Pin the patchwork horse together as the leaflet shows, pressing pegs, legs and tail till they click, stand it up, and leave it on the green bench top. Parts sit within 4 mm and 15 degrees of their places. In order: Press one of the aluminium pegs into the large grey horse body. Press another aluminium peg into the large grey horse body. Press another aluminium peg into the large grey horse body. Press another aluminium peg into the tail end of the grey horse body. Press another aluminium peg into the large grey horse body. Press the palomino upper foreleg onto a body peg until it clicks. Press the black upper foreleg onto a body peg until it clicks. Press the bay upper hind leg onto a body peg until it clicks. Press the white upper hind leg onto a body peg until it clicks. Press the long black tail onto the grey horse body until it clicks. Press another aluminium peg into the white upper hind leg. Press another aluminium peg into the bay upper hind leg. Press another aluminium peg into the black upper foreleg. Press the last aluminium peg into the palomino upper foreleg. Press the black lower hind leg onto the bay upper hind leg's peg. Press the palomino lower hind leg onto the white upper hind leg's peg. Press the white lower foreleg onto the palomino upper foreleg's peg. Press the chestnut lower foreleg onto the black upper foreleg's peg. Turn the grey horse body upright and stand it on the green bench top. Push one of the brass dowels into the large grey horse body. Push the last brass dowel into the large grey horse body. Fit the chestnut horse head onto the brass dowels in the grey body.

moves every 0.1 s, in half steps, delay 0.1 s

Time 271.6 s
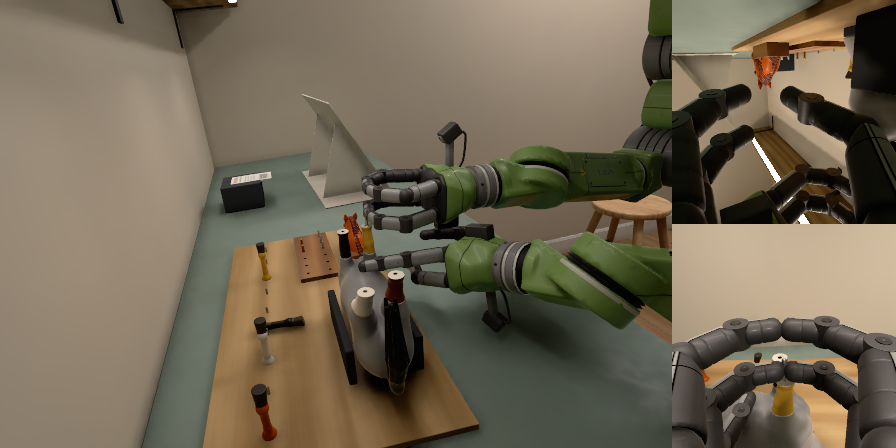C522 R505545372402497481481500598000t519492630i518505630m482507630r482492630e635554417 L522570381440521577421494440021t518504645i518467647m482467646r482609622e635560320

hold
R498500502
hold
hold
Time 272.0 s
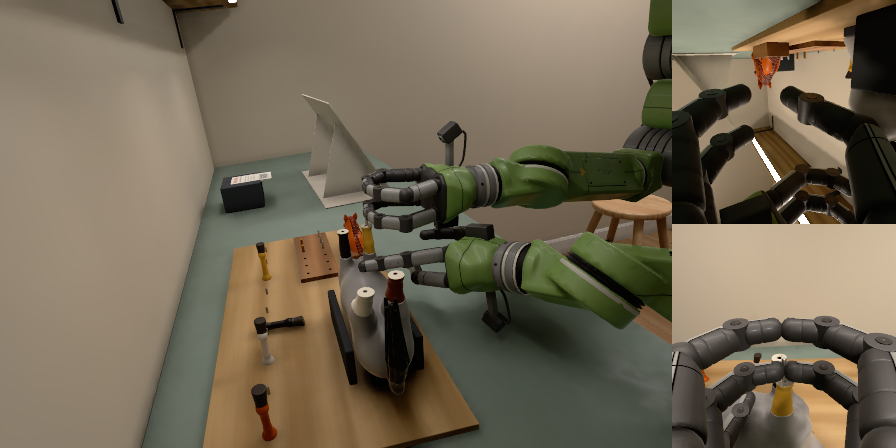C522 R505545372402497481481500598000t519492630i518505630m482507630r482492630e635554417 L522570381440521577421494440021t518504645i518467647m482467646r482609622e635560320

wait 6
R498504498
hold
hold
hold
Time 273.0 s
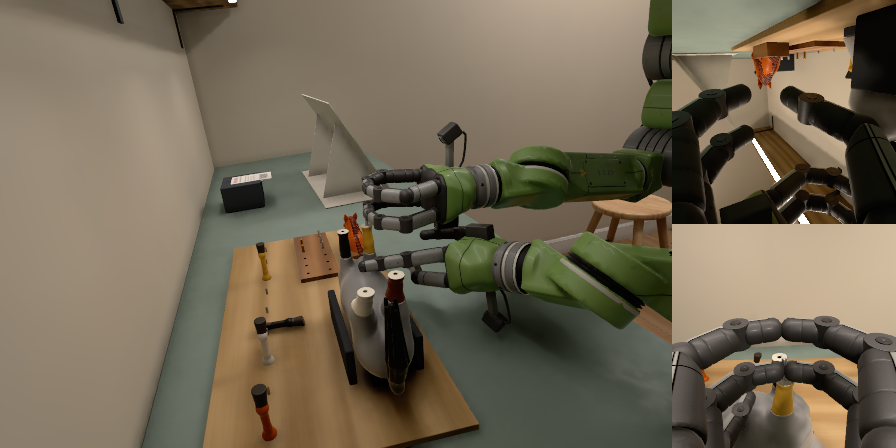C522 R505545372402497481481500598000t519492630i518505630m482507630r482492630e635554417 L522570381440521577421494440021t518504645i518467647m482467646r482609622e635560320

hold
R500502500
hold
R498504502
R496504500
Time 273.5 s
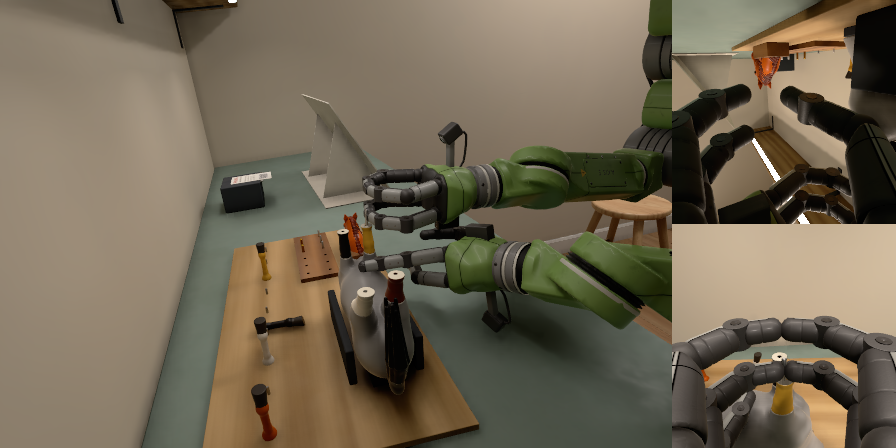C522 R505545372402497481481500598000t519492630i518505630m482507631r482492630e635554417 L522570381440521577421494440021t518504645i518467647m482467646r482609622e635560320

hold
hold
hold
R498504500
hold
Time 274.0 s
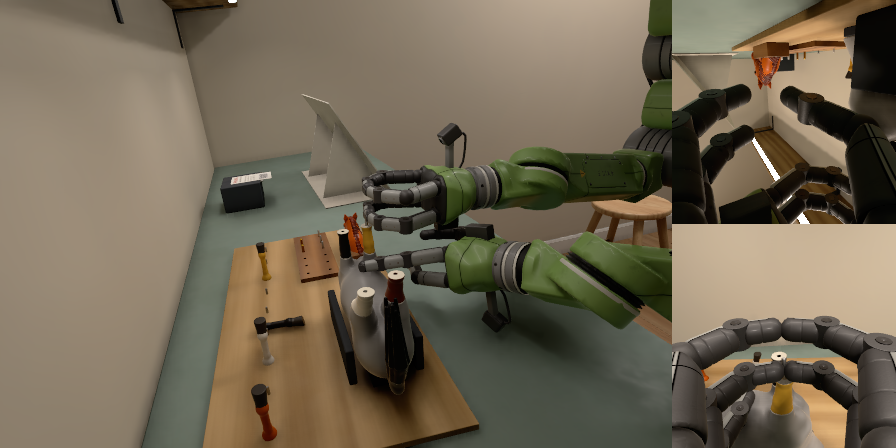C522 R505545372402497481481500598000t519492630i518505630m482507630r482492631e635554417 L522570381440521577421494440021t518504645i518467647m482467646r482609622e635560320

R498504500
R498504500
R498504500
R498506500
hold
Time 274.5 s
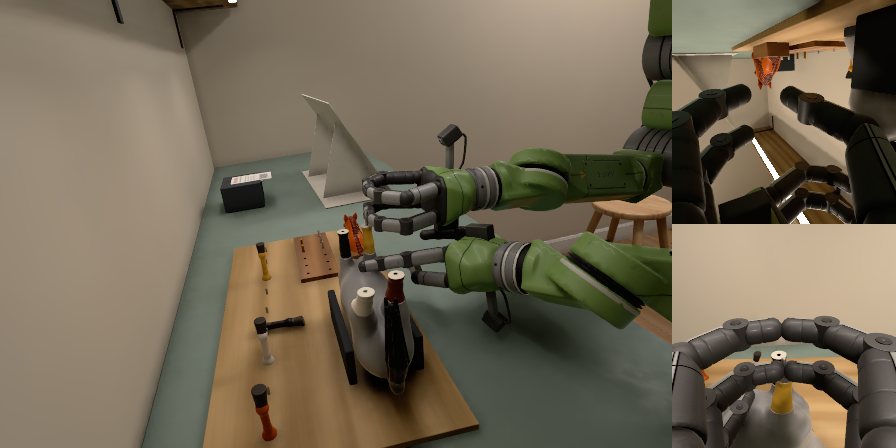C522 R505546372402497481481500598000t519492630i518505630m482507630r482492631e635555417 L522570381440521577420494440021t518504645i518467647m482467646r482609622e635560320

hold
hold
hold
Rt500499500i500501500m500500499r500500499
Rt500495500i500506500m500505499r500496499
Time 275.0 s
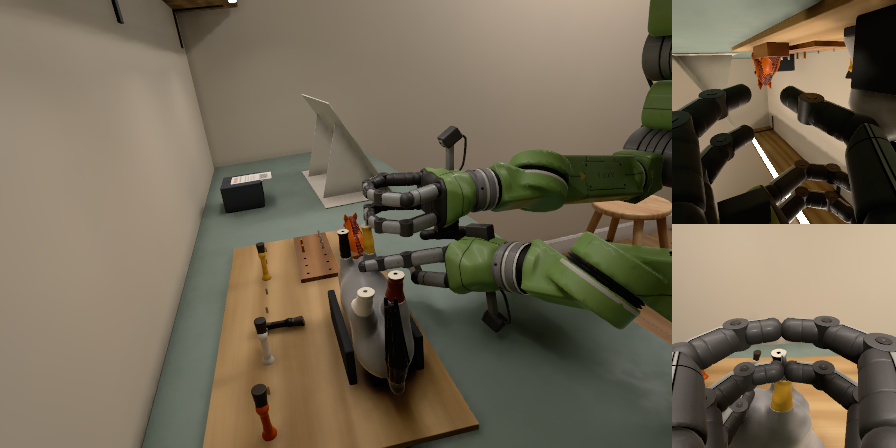C522 R505546372402497481481500598000t519492630i518505630m482507630r482492631e635555417 L522570381440521577421494440021t518504645i518467647m482467646r482609622e635560320

Rt500493500i500509501m500508500r500493500
Ri500509501m500508501
Rr500495501
hold
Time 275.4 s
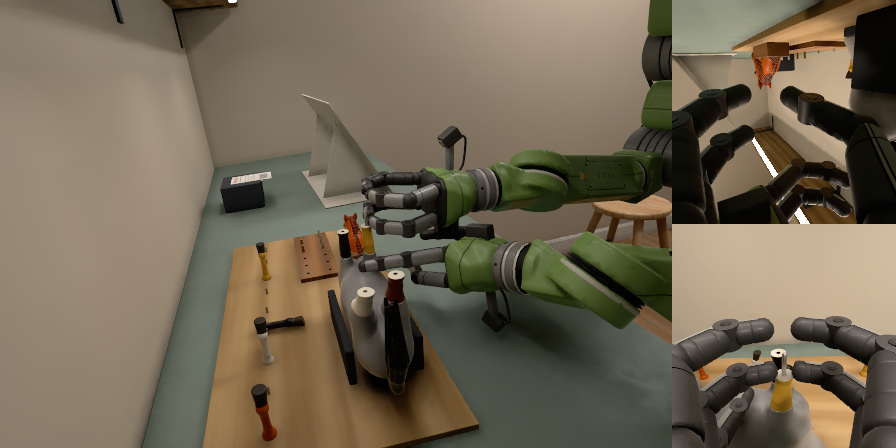C522 R505546372402497481481500598012t519486630i518514631m482514630r482486630e635555417 L522570381440521577421494440021t518504645i518467647m482467646r482610622e635560320

Lr500497503
hold
hold
Lr500498502
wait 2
R498498500
